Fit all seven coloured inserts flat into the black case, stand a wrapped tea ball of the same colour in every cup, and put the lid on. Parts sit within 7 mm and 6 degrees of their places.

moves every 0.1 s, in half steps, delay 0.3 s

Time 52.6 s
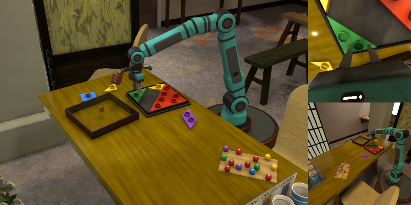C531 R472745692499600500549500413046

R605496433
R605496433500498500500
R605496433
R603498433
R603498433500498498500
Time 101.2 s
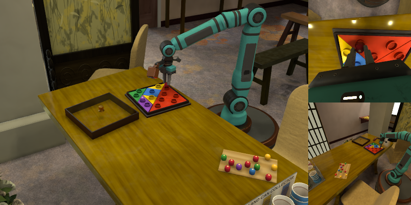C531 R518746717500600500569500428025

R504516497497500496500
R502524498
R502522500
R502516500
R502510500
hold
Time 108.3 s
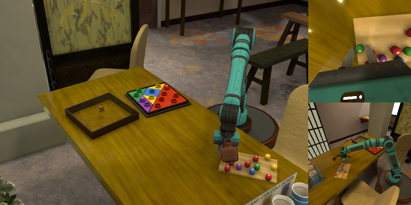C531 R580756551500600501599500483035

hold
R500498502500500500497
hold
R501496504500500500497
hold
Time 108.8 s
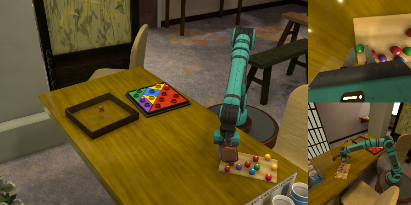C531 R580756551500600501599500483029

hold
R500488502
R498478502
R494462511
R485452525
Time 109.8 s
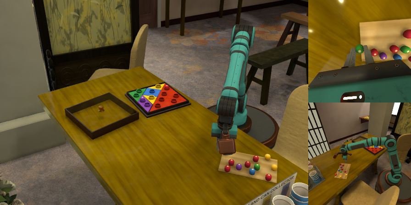C531 R576747557500600501599500483025

R429494607
R427496608
R428496610
R428496610
R428498610
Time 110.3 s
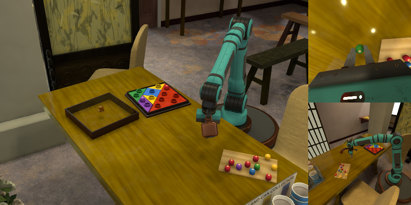C531 R560743580500600500599500483025

R428498610
R429498609
R429496609
R427496608
R427498608
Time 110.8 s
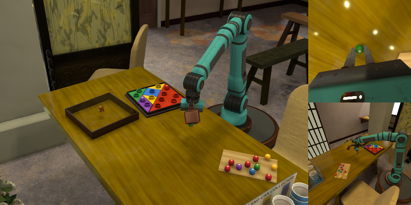C531 R544743605500600500599500483025

R427498608
R429496607
R429496607
R427498608
R428498610
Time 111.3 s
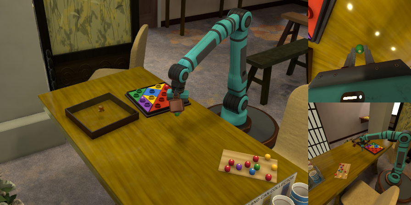C531 R527743629500600500599500483025

R428498610
R429496607
R429498607
R427498608
R427498608
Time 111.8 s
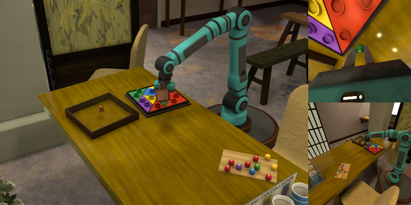C531 R511743654500600500599500483025

R427498608
R429496607
R429496607
R427498606
R428502603
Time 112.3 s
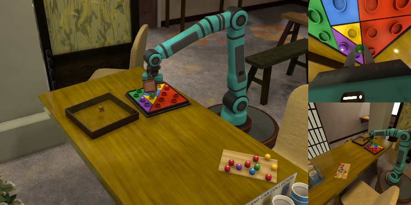C531 R494743679500600500599500483025

R435508594
R447512582
R462512556
R478508533
hold
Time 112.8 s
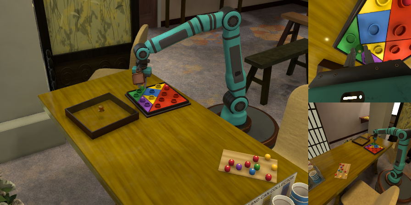C531 R479744702500600500599500483025

hold
R502498500
hold
hold
hold
hold
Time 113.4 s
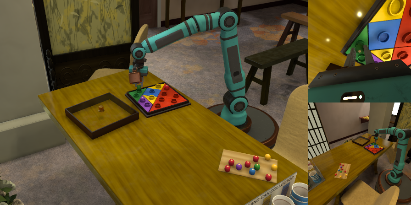C531 R474746708500600501599500483025

R504498497
hold
R504496497
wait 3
R504508497498502502500
R504518497
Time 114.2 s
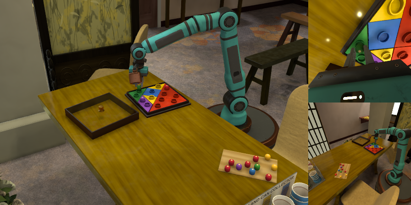C531 R474746708500600501599500483025

R504524497
R502522498500500502500
R502518500
R502510500
R502504500
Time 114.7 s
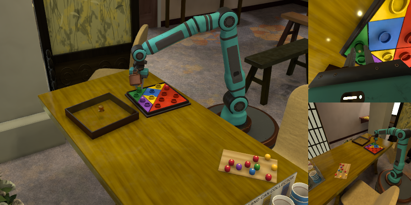C531 R475750707499600500598501483025

R502502500500500500510
hold
hold
hold
hold
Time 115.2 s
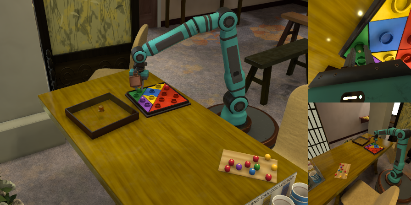C531 R475752707498600500598502483035

R502490500
R502482500
R502472500
R504468499
R509468492
R516474479
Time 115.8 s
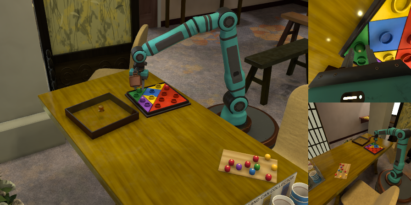C531 R474751707499600500598501483035

R532482455500498500500
R548492432500496500500
R564496410
R572498398500496500500
R575496394
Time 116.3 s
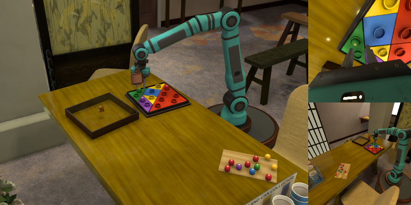C531 R478745702499600500599501483035

R575498394500496500500
R575496394498496500500
R575498394
R575498394498496498500
R575498394
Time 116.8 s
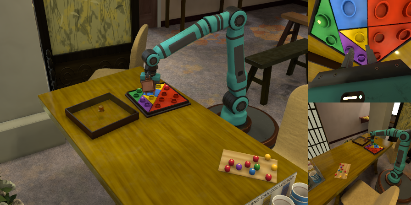C531 R494745679498600501599502486035

R575496394500496498500
R575496394
R575498394498496500500
R575498394498496500500
R575498394498496498500
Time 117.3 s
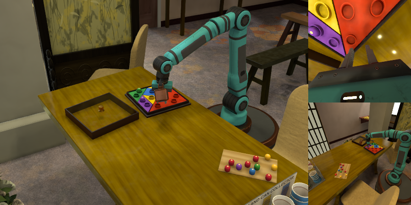C531 R510745654499600501599501489035

R573496394500496498500
R573498394498496498500
R575498394498496498500
R575498394498496498500
R573498392
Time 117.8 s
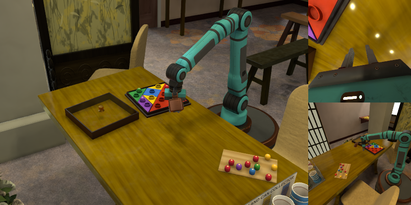C531 R527745630499600501600501492035

R573498394500496500500
R573498394500496500500
R573498394498496498500
R573498394498496498500
R573498394498496498500
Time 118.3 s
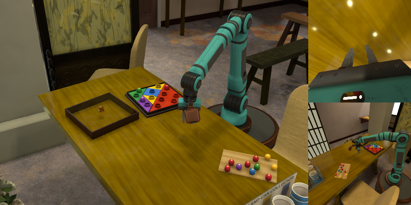C531 R544745605499600501600501495035

R573496394
R574498396500496498500
R574498396
R574498396498496498500
R573498394498496500500
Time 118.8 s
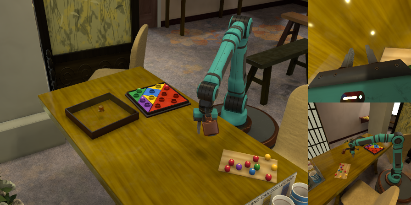C531 R561745581499600500600501498035

R574502396498496500500
R572510398500496498500
R564518408500496498500
R554520422
R538520446498498500500
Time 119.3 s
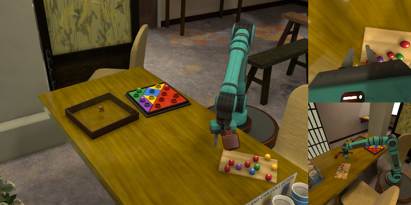C531 R577746556499600500600501501035

R523514471
R510506490
hold
hold
hold
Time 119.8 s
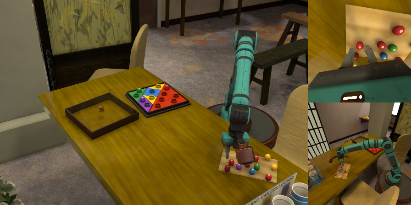C531 R587751542499600500600501503035

hold
hold
R498496502
R497496505
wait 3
R501506504500498498500
R501516504
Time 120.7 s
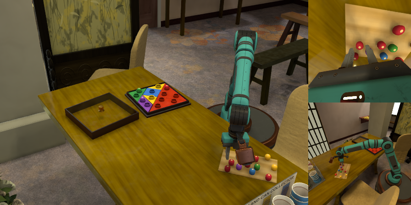C531 R587751542499600500600501503035

R499520504
R501518504
R501512504
R501508504
R500504502
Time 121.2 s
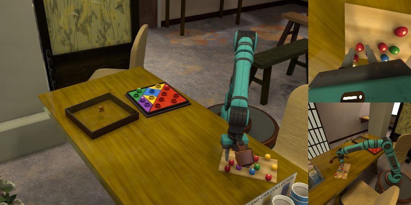C531 R587754542500600500600500504035

hold
hold
R500496502500500500497
hold
R500496502500500500497
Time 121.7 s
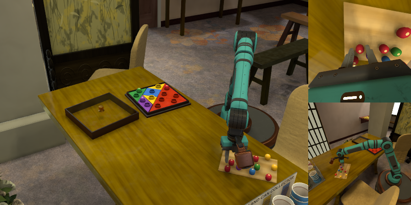C531 R587756542500600500600500504035

hold
R500496502500500500497
hold
R500498502500500500497
hold
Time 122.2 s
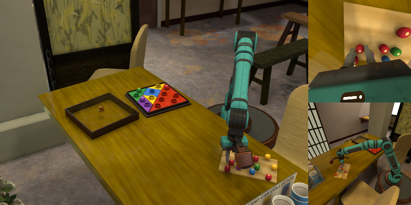C531 R587756542500600500600500504026

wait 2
R501492504
R501484504
R494468513
R487454529
R474446556
R461446585
R451454605
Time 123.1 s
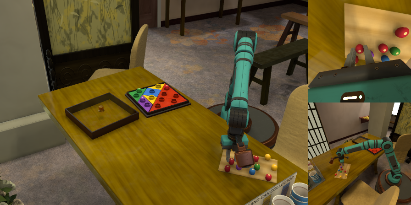C531 R587754543500600500600500504025

R445470617
R444484619
R444492621
R444496623
R444496623
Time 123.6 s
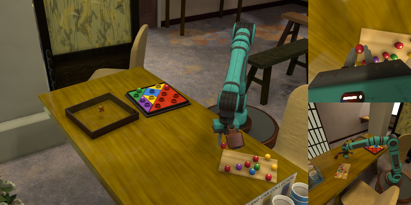C531 R578744561501600500600499504025

R444498621
R444496621
R444498621
R444496621
R444498621
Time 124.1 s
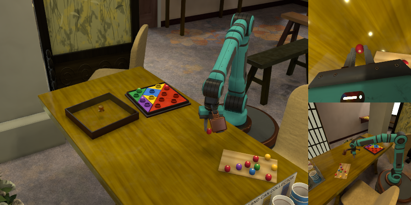C531 R565743589501600500600499504025

R444496621
R444496621
R444496621
R444498621
R444498621
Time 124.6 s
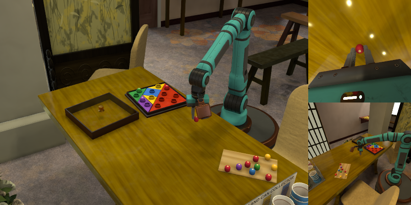C531 R552743616501600500600499504025

R442498621
R444496621
R444496621
R444498621
R442498621
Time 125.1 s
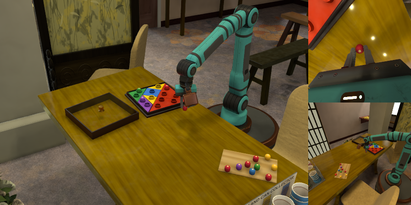C531 R539743644501600500600499504025

R442498619
R444498619
R444500621
R447502614
R451508603
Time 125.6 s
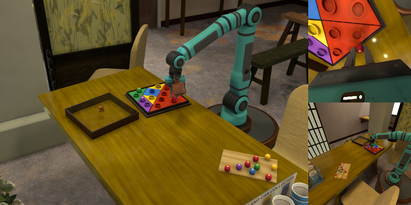C531 R526743671501600499600499504025

R462510579
R475512552
R487506525
R496502509
hold
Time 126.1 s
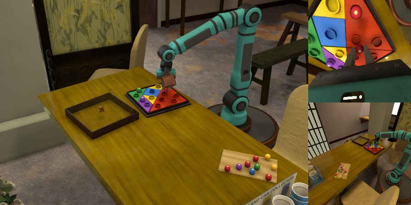C531 R515745695501600499600499504025

hold
R500498500
hold
R502500500
hold
R502498498
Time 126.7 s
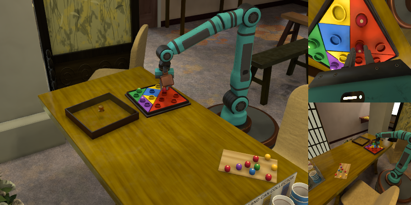C531 R513746699500600500600500504025

hold
R502498500
hold
hold
R502508498
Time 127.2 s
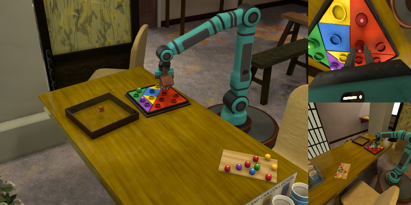C531 R513746698500600500600500504025

R502516498498500502500
R502524498
R504522499
R504516499
R502510500
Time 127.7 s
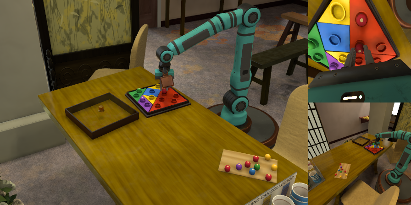C531 R513748698500600500600500504025

R500504500500500500500
R500504500500500500510
hold
hold
hold
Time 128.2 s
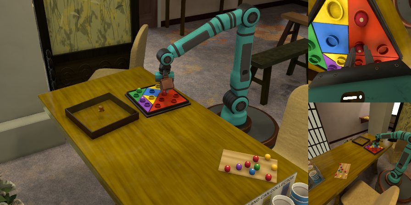C531 R514751698500600500600500504025

R502494502
R502488500
R502478500
R504464499
R505454495
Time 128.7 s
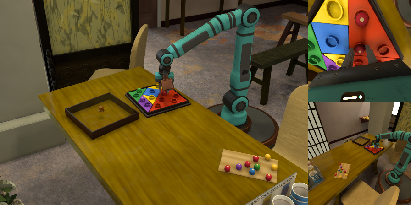C531 R513752698500600500600500504035

R511446482
R517448462
R528454435
R538466413
R543480398
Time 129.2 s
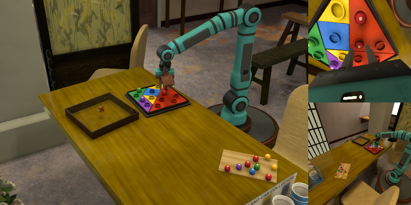C531 R514745697500600500600500504035

R546490391
R548498389
R547500387
R547500387
R547498387
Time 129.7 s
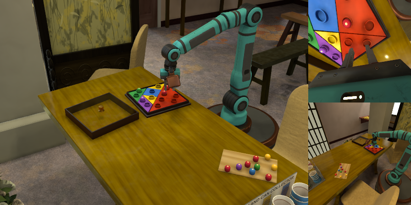C531 R522738677499600500600501504035

R548498389
R548498389
R548500389
R547500387
R548500389
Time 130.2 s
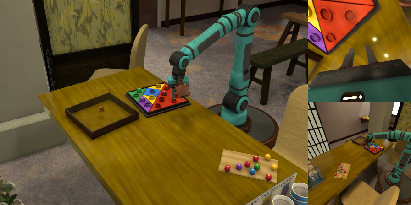C531 R532738652499600500600501504035

R546498389
R546498389
R545498387
R548500389
R546500389
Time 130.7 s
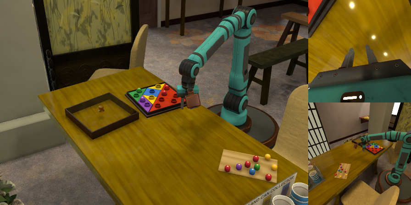C531 R543738626499600500600501504035

R546498389
R546498389
R546498389
R546498391
R546498391
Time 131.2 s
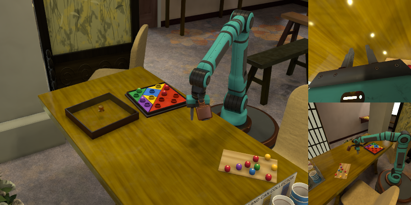C531 R553738600499600500600501504035

R546498391
R546498389
R546500389
R546506391
R546514391
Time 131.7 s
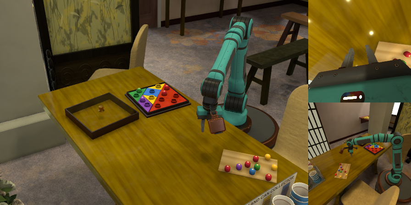C531 R563738574499600500600501504035

R544528392
R545538394
R539544407
R534544422
R523536449
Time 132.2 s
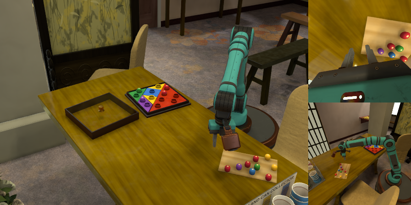C531 R574741548499600500600501504035

R513526471
R504512491
hold
hold
R500496502
